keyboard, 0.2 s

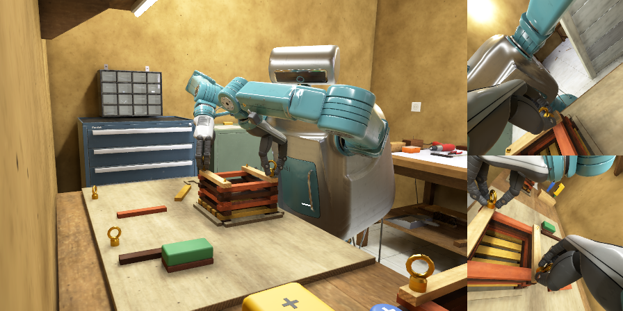R -76 196 957, 0 100 0, -10 0 -100, 10, tips 15 36 123, 21 61 125, 4 61 124. L 105 197 888, 0 100 0, -87 0 -50, 9, tips 16 -34 124, 21 -57 125, 4 -59 125. Base. Camera 338, 0 18 98, 100 -1 0

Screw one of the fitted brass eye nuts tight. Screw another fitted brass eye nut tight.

R> d1 s2 e16 x10 L> e16 x9 thumb 0 -1 0
